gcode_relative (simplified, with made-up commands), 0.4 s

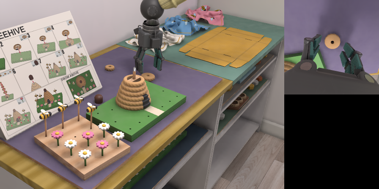R 743 -461 826, 0 1 -100, -70 -71 -1, 69. Camera 350 752 1414, 28 -83 -49, -94 -35 5

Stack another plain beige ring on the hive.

G91 G1 X-0.3 Y-0.3 Z-7.9 A-0.2 B0.1 C0.0 S68.6
